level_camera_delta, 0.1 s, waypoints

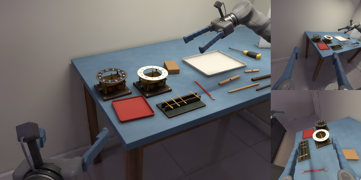R 247 373 957, -85 44 -28, -29 5 95, 118. L -135 362 386, 2 26 97, 100 -1 -2, 124. Camera 578, 0 53 85, 100 0 0

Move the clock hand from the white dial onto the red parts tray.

R485502498499500501498 L500500500
